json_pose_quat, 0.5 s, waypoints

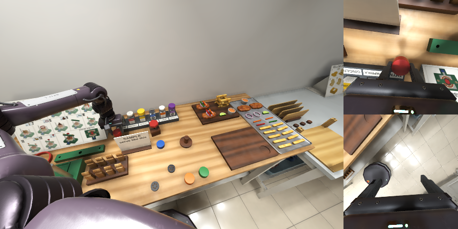R 362 -505 269, 0 0 -100, 0 -100 0, 110. L 410 482 60, 1 0 -100, -60 80 0, 47. Base. Head 20 44. Camera 131 29 619, 67 25 -70, 34 -94 0
{"right": {"position": [0.362, -0.505, 0.269], "rotation": [0.001, -1.000, 0.000, 0.001], "gripper": 0.110}, "left": {"position": [0.410, 0.482, 0.060], "rotation": [0.003, -0.316, 0.949, -0.001], "gripper": 0.047}, "base": [0.000, 0.000, 0.000], "head": [0.352, 0.775]}

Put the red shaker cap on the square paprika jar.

{"left": {"position": [0.425, 0.480, 0.124], "rotation": [0.002, -0.717, 0.697, 0.000], "gripper": 0.042}}
